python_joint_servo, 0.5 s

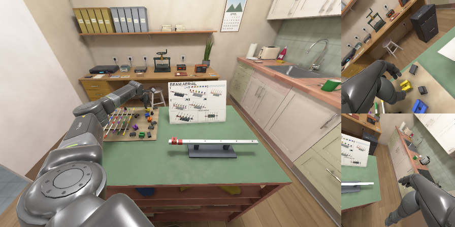R joints 130 28 -71 81 -92 109 -128, 445 -129 519, 0 0 -100, 100 0 0, 96, tips 15 -12 123, 21 106 124, 4 106 125, -13 107 122, -28 104 102. L joints 69 67 -65 53 67 -53 22, 539 664 72, 0 0 -100, -84 -55 0, 40, tips 15 -20 124, 24 -74 126, 6 -74 125, -10 -40 66, -21 -39 60. Torso joints 310. Base. Head 38 36. Camera 75 57 555, 62 50 -61, 62 -79 -2
right.servo_j([2.272, 0.492, -1.244, 1.409, -1.604, 1.909, -2.227])
right.gripper.move(0.096)
right.move_thumb(0.015, -0.012, 0.123)
right.move_index(0.021, 0.106, 0.124)
right.move_middle(0.004, 0.106, 0.125)
right.move_ring(-0.013, 0.107, 0.122)
right.move_little(-0.028, 0.104, 0.102)
left.servo_j([1.204, 1.163, -1.127, 0.922, 1.172, -0.930, 0.388])
left.gripper.move(0.040)
left.move_thumb(0.015, -0.020, 0.124)
left.move_index(0.024, -0.074, 0.126)
left.move_middle(0.006, -0.074, 0.125)
left.move_ring(-0.010, -0.040, 0.066)
left.move_little(-0.021, -0.039, 0.060)
torso.move(0.310)
base.move(0.000, 0.000, 0.000)
head.move(0.665, 0.630)

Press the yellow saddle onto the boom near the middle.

left.servo_j([1.141, 1.150, -1.126, 0.902, 1.181, -0.856, 0.387])
left.move_index(0.024, -0.075, 0.126)
left.move_middle(0.006, -0.075, 0.125)
